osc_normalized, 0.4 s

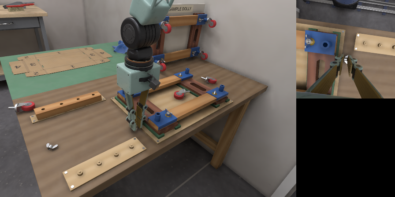R 793 93 833, 0 0 -100, 0 100 0, 16. Base. Camera 358 417 1297, 64 -55 -54, -62 -78 7

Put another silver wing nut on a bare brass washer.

[0.000, 0.000, 0.000, 0.000, 0.000, 0.000, 1.00, 0.000, 0.000, 0.000]
